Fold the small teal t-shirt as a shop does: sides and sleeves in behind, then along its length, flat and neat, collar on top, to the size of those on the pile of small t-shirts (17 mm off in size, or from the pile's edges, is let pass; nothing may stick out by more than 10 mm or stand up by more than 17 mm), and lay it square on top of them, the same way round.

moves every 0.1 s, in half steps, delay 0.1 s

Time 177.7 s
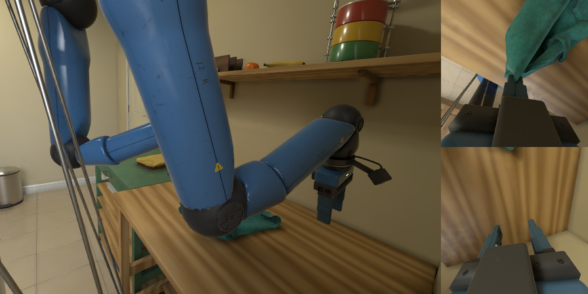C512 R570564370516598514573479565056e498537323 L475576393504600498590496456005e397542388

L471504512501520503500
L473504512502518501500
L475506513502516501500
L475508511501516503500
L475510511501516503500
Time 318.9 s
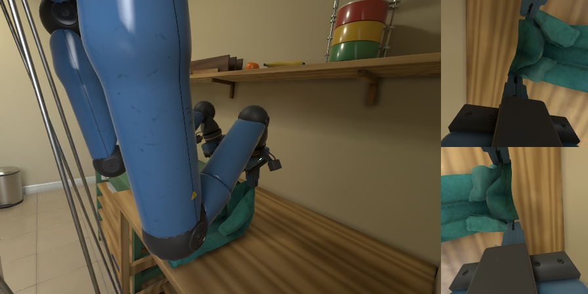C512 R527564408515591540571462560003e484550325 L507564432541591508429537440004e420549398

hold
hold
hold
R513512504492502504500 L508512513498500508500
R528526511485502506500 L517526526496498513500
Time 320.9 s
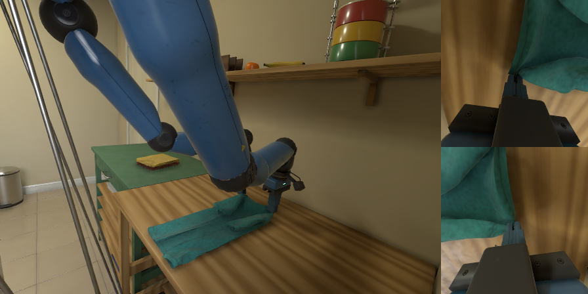C512 R551594424498600507577497564003e507531355 L526594454506600496423502436004e454530418

R513520511499500504500 L513520511
R510518508499500502500 L510518508499500502500
R506514506 L508516507
R503508503500500500500 L505508504
hold
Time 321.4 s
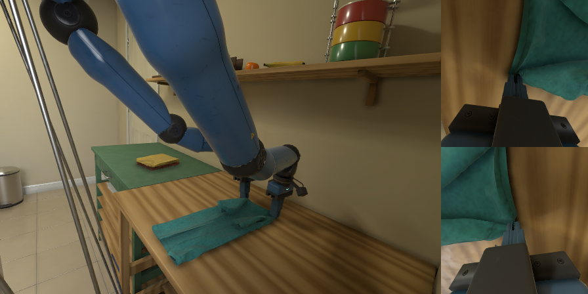C512 R554599427496600506577500564003e511526359 L529599457504600494423500436004e459524421

hold
hold
hold
R502504501 L500502500
R501506503500500500506 L502506501500500500504
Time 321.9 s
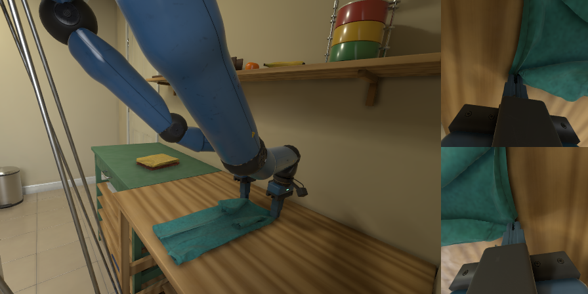C512 R554599427495600506577500564003e511526359 L529599456504600495423500436004e459525421

R503504503 L503504503
R503502503500500500521 L503500503499500502519
R507500504 L506498506
R508498507500500500514 L508498507500498500530
R508498509 L508500507
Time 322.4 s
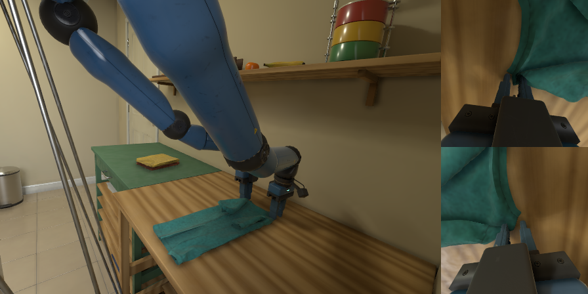C512 R556600428495600506577500564036e513524361 L531600458504600494423499436034e461521422

R508498509500500500506 L508498507501500498507
R511494510501500496500 L511494510
R515494511504500495500 L515494513504500495503
R515490513506500494500 L515490513507500492500
R511486510507500492500 L510490509507500492500
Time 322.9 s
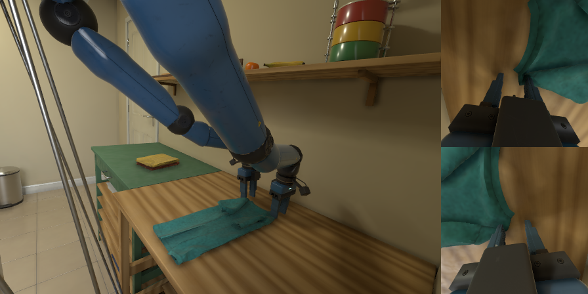C512 R559599431498600508577496564042e514521363 L534599461507600497423504436044e463519424

R504482506506500494500 L504482506506500494500
R500476500504500493503 L499474502504500495500
R496470494504500495500 L494468498504500495500
R496464492504500495500 L492464499504500495500
R498460493504500495500 L492462499504500495500
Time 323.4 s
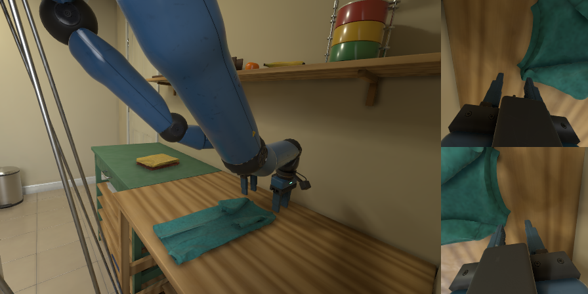C512 R560591431504599513576488564042e510527358 L534591461513599501424511436044e457526421

R494460492503500497503 L488460498504500495500
R487458483503500497503 L480458491503500497500
R478458472 L470456484503500499500
R467456460501500498500 L456456475503500499500
R459456451503500499500 L445458467
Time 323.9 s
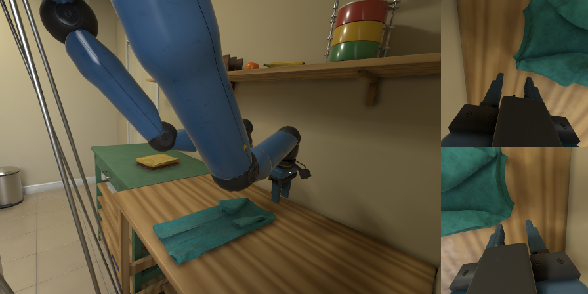C512 R555580425507599515576484563045e505535351 L527580458516599505424515436044e449534416

R455464450503500499500 L443464462501500498500
R457474450501500498500 L445474463501500498500
R461486458501500498500 L452486467501500498500
R464494463501500498500 L459492472503500499500
R467496466501500498500 L463496473
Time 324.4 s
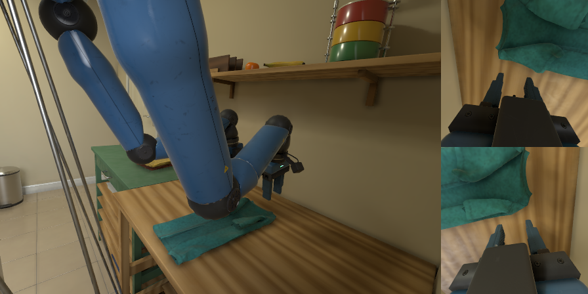C512 R544573412510598517576481563045e496543340 L513573449518598507425518437044e437543408

R468496469 L463496473501500498500
R468498470501500498500 L464498476
R471498472 L468498477501500498500
R482498484503500499500 L482500486
R495500496
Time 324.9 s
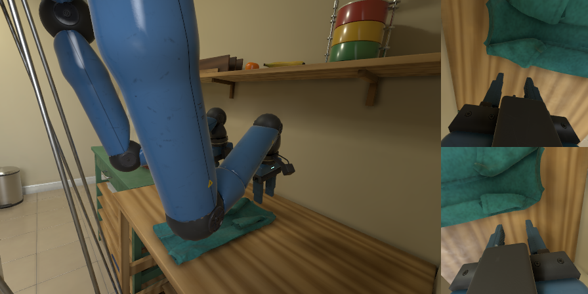C512 R536572405512597519575479562045e490547332 L504572443520598508425520437044e428547403

L500500500
hold
hold
L500500500
hold
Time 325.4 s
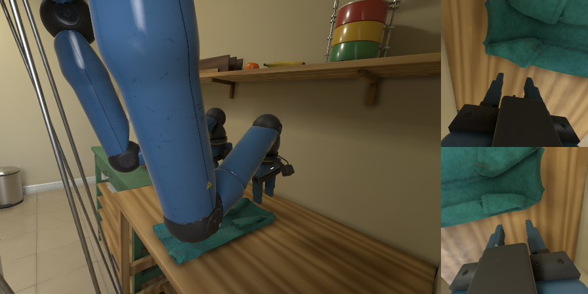C512 R536573405511597519575479562045e490547332 L504573443520598507425520437044e428547403

R498498499
hold
hold
R493502502497488501500 L496500505498488499500
R489504503497476501497 L491500510494474498500
R486504504498472499500 L491502510490470497500
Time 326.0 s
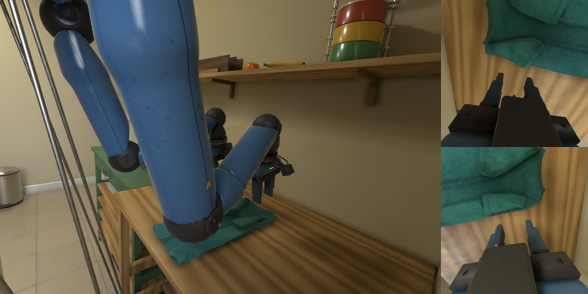C512 R535573405510598519571480567045e490547332 L504573444520598507430519432044e428547403

R486504504499472497500 L491502510489470496500
R486504504498474499500 L490502511489470496500
R486506504500474500500 L491502510490468497500
R486506504501474498500 L493504508490468497500
R486506504499474497500 L492502510489468496500
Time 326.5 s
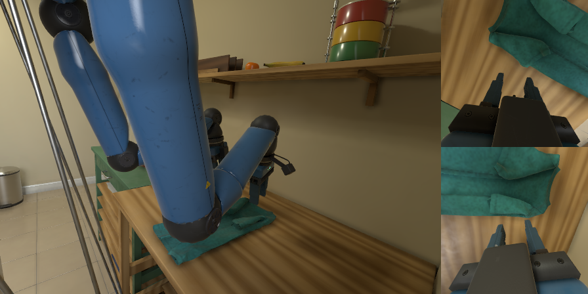C512 R532574406506598520551480583042e489548331 L501573446521598504454514412044e426547404

R486506504498474499500 L491502510489470496500
R488506504498474499500 L493504508488470498497
R488506504499474497500 L493504508488468498497
R488506504501474498497 L494502506490468499500
R486506504501474498497 L494502506490468499500
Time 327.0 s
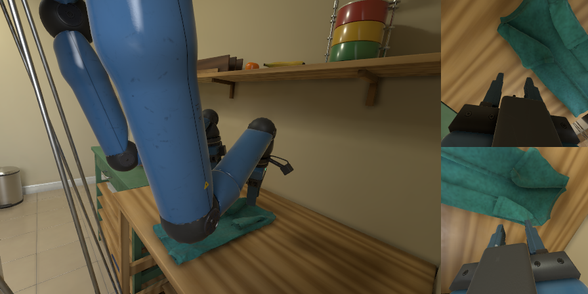C512 R528576407503598520528480594042e488548332 L499574449523597500483504402041e425547405

R486506504499474497500 L496504507488468498500
R488508504499474497500 L496504507488468498500
R488508504499476497500 L496504507487468500500
R488508504501476498500 L494504506487468500500
R488508504500474500500 L494504506487468500500
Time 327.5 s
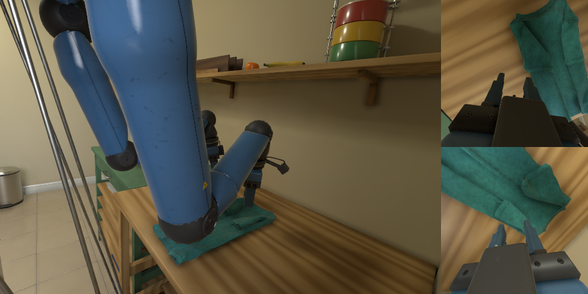C512 R524578408500598519504481598039e487548332 L498576451525597496514493401041e425547407

R488510504501474498500 L496506507487468500500
R488510504501474498500 L496506507487466500500
R488510504499474497500 L496504505487466500500
R488510504499476497497 L496506505487468500500
R488510504501476498500 L498506506487468500500
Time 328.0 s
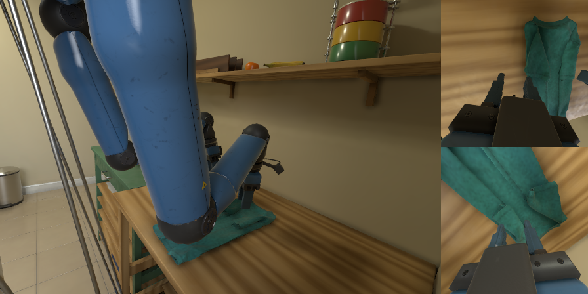C512 R521581410497598518479481596039e487548332 L497577452527596493544481412041e424547407

R489510503501474498500 L498506506487466502500
R489510503501474498500 L498506506487466502500
R488512504501476498500 L498506506487466502500
R490512505501476498500 L497508503487466502500
R490510505501476498500 L499506504489470503500
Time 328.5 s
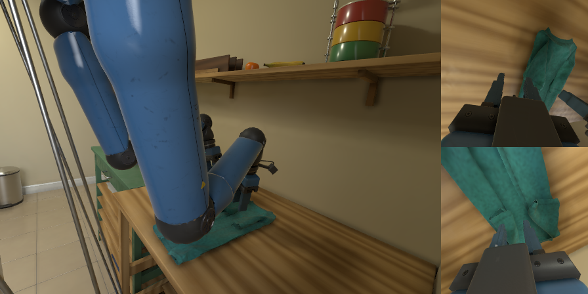C512 R518585411494598518457482588036e486548332 L496579454528595489570472434041e424547408

L499504502493482502500
R497502501500496500500
hold
L498500499500500500500
R500500500
